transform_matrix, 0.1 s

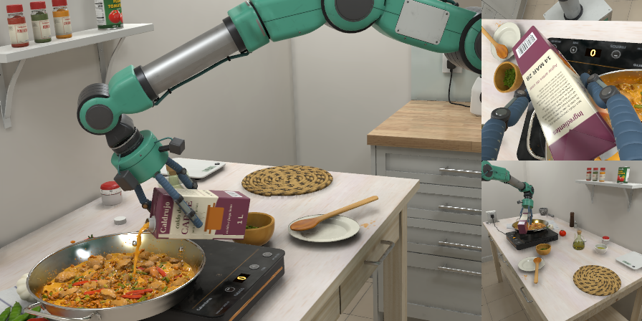R 240 786 182, 8 -52 -85, -99 -16 0, 83. Camera -1115 1041 700, 92 -26 -28, -29 -96 -7
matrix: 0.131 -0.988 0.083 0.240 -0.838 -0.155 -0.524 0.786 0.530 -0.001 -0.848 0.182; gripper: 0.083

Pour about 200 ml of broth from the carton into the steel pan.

matrix: 0.129 -0.988 0.086 0.240 -0.828 -0.155 -0.538 0.786 0.545 -0.001 -0.838 0.183; gripper: 0.073
